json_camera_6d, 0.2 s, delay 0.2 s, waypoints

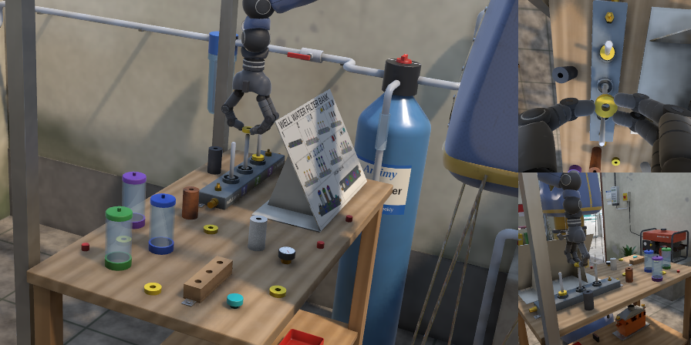R -32 -118 2140, -9 93 35, 91 22 -35, 26, tips 0 -26 158, 15 23 160, -15 23 160. Base. Camera 798, 8 -93 -35
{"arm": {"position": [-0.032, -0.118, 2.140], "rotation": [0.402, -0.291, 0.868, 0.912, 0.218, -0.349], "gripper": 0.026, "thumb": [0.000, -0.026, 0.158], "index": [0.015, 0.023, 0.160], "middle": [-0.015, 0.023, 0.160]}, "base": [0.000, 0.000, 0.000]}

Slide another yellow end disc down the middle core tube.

{"arm": {"position": [-0.034, -0.113, 2.143], "rotation": [0.401, -0.294, 0.868, 0.912, 0.221, -0.346], "gripper": 0.012, "thumb": [0.000, -0.022, 0.157], "index": [0.015, 0.021, 0.159], "middle": [-0.015, 0.020, 0.158]}, "base": [0.000, 0.000, 0.001]}
